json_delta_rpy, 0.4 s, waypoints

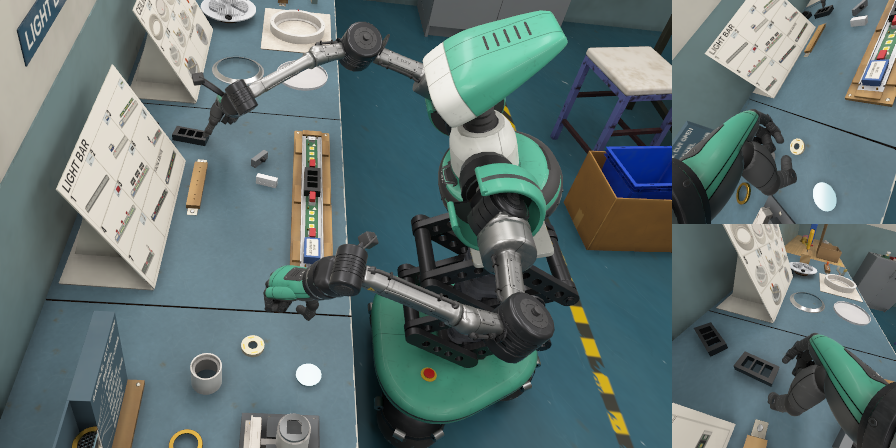R 743 -186 849, 43 -4 -90, -10 -100 0, 34, tips 15 13 124, 15 80 126, 6 44 74, -10 40 66, -21 39 60. L 523 443 920, -1 0 -100, -83 56 1, 11, tips 17 -29 106, 18 -65 108, 7 -44 74, -10 -40 66, -21 -39 59. Base. Camera 569 1168 1852, -10 -71 -69, -99 2 12

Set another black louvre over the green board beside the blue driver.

{"right": {"position": {"x": 48.2, "y": -25.6, "z": -24.0}, "rotation": {"roll": -0.9, "pitch": -5.8, "yaw": -4.3}, "thumb": {"thumb_x": 0.0, "thumb_y": -0.7, "thumb_z": -0.1}, "index": {"index_x": 0.0, "index_y": 0.7, "index_z": 0.1}, "middle": {"middle_x": 0.1, "middle_y": 0.1, "middle_z": 0.2}, "ring": {"ring_x": 0.0, "ring_y": -0.4, "ring_z": 0.5}, "little": {"little_x": 0.4, "little_y": -0.1, "little_z": -0.5}}, "left": {"position": {"x": 0.1, "y": 0.1, "z": 0.1}, "thumb": {"thumb_x": -0.1, "thumb_y": 0.0, "thumb_z": 0.0}, "index": {"index_x": -0.4, "index_y": 0.3, "index_z": -0.1}, "middle": {"middle_x": 0.0, "middle_y": -0.1, "middle_z": 0.2}, "ring": {"ring_x": -0.1, "ring_y": 0.0, "ring_z": 0.1}, "little": {"little_x": 0.1, "little_y": 0.1, "little_z": 0.4}}, "base": {"forward": 0.0, "left": -0.1, "turn_left": 0.0}}
